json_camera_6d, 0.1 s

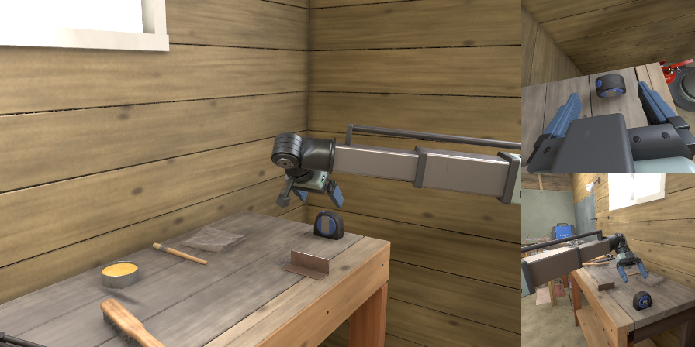R 156 63 1239, 43 53 73, 81 12 -57, 94. Camera 450, 0 -98 -22
{"arm": {"position": [0.156, 0.063, 1.239], "rotation": [0.392, -0.841, 0.374, 0.811, 0.123, -0.572], "gripper": 0.094}}

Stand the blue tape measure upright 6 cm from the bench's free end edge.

{"arm": {"position": [0.156, 0.039, 1.234], "rotation": [0.390, -0.843, 0.371, 0.810, 0.123, -0.573], "gripper": 0.094}}
